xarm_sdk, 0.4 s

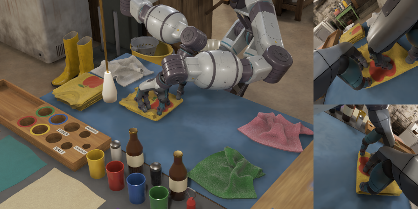R 705 352 833, 2 0 -100, 100 -7 2, 36, tips 21 30 153, 30 86 155, 6 87 154. L 812 362 834, -1 -1 -100, -28 96 -1, 36, tips 21 -29 153, 30 -86 154, 6 -86 155. Base. Camera 1669 1528 1805, -50 -67 -55, -79 62 -3
right.set_servo_cartesian([704.7, 351.8, 832.9, 179.0, 0.0, 85.8])
right.set_gripper_position(256)
right.move_thumb(21.3, 30.0, 153.1)
right.move_index(29.6, 85.9, 154.8)
right.move_middle(6.0, 86.7, 154.2)
left.set_servo_cartesian([812.1, 362.2, 833.7, -179.5, -0.5, -163.6])
left.set_gripper_position(260)
left.move_thumb(21.3, -29.5, 153.5)
left.move_index(29.7, -86.3, 154.1)
left.move_middle(5.9, -86.3, 154.6)
base.move(0.0, 0.0, 0.0)

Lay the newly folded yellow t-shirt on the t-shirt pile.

right.set_servo_cartesian([704.7, 351.6, 826.6, 179.0, 0.0, 85.8])
right.set_gripper_position(260)
right.move_thumb(21.2, 30.4, 153.1)
right.move_middle(6.0, 86.6, 154.9)
left.set_servo_cartesian([811.9, 362.2, 828.3, -179.5, -0.6, -163.6])
left.set_gripper_position(263)
left.move_thumb(21.4, -29.2, 152.6)
left.move_index(29.7, -86.5, 154.2)
left.move_middle(5.9, -87.1, 155.1)
